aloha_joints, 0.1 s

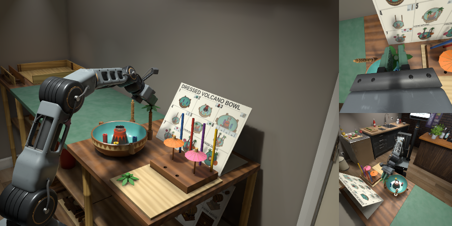R joints -5 24 76 -28 38 -142, 690 2 237, 71 -22 -66, -30 -95 0, 17. Torso joints 406. Base. Camera -345 -635 668, 82 43 -37, 49 -87 6
[-0.089, 0.416, 1.320, -0.486, 0.659, -2.472, 0.18, 0.406, 0.000, 0.000, 0.000]

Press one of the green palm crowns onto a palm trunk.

[-0.087, 0.417, 1.343, -0.495, 0.637, -2.459, 0.00, 0.406, 0.000, 0.000, 0.000]
